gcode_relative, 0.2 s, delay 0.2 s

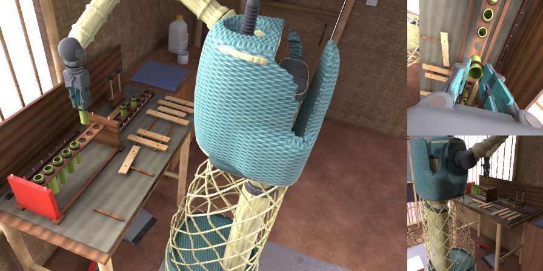R 649 110 326, 0 -1 -100, 100 -4 0, 29. Base. Camera -58 1007 1084, 16 -75 -64, -95 -28 10

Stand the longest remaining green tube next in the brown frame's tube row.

G91 G1 X0.3 Y5.9 Z-15.4 A0.0 B0.0 C0.0 S22.8
